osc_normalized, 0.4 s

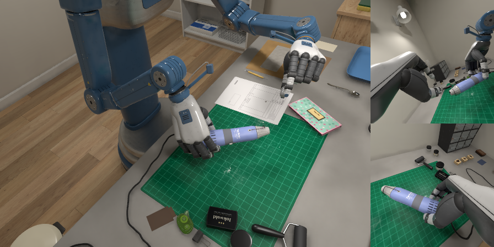R 614 -300 113, 16 44 -88, 63 -74 -25, 52, tips 22 29 176, 30 102 178, 6 104 178, -18 100 172, -39 101 155. L 758 -86 229, 10 -73 -68, -30 63 -72, 19, tips 21 -38 176, 22 -96 178, 9 -62 106, -14 -57 94, -30 -56 85. Camera 915 -779 807, -45 51 -73, 80 59 -8

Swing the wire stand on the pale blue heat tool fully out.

[0.026, 0.058, 0.149, 0.428, 0.088, 0.250, 0.45, -0.008, -0.002, -0.004, 0.000, 0.000, 0.000, 0.000, 0.000, 0.000, 0.000, 0.000, 0.000, 0.000, 0.000, 0.000, -0.004, -0.170, -0.098, 0.000, 0.000, 0.000, 0.71, 0.000, 0.000, 0.000, 0.000, 0.000, 0.000, 0.000, 0.000, 0.000, 0.000, 0.000, 0.000, 0.000, 0.000, 0.000]
